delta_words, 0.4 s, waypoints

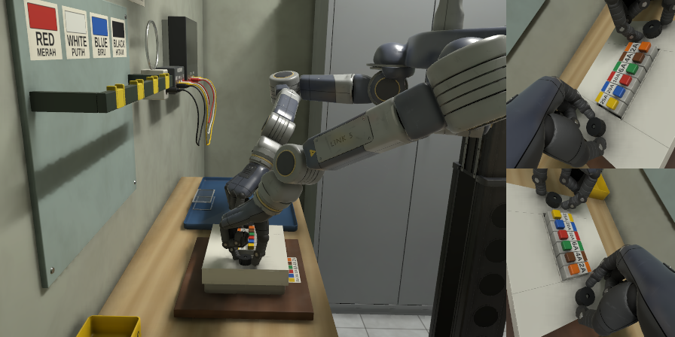R -7 388 933, 0 100 1, -71 0 -70, 16, tips 14 26 124, 16 69 125, 6 44 65, -10 42 58, -22 41 52. L -7 389 762, 0 100 0, 85 0 -52, 16, tips 15 -25 124, 15 -69 125, 6 -43 69, -10 -41 62, -22 -40 56. Base. Camera 483, 1 26 96, 100 -2 0

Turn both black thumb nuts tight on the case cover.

R right 0 tipnear 1 ccw 10 open 1t501499500i499500500m500500505r500499504l500500503 L left 1 away 1 ccw 29 open 1t500500500i500500500m500500503r500500502l500500501 B500500500
